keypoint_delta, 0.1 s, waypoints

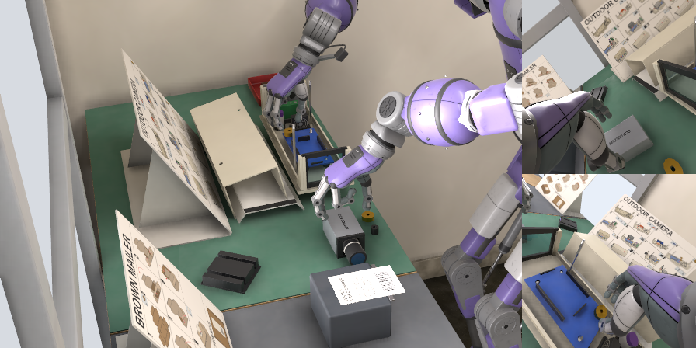R 7 901 1661, 0 100 0, -87 0 -49, 36, tips 13 21 124, 24 73 125, 6 72 125, -10 41 61. L 105 917 1324, 0 100 0, 97 0 23, 70, tips 15 -4 125, 24 -89 126, 7 -90 125, -10 -41 66. Base. Camera 959, -3 53 85, 100 6 0

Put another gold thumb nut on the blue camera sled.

R498433519504499502496499498t502499500i500501500m501501500r500499503 L500499500495501498504500500t500500500i500499500m500499500r500500500 B501500500
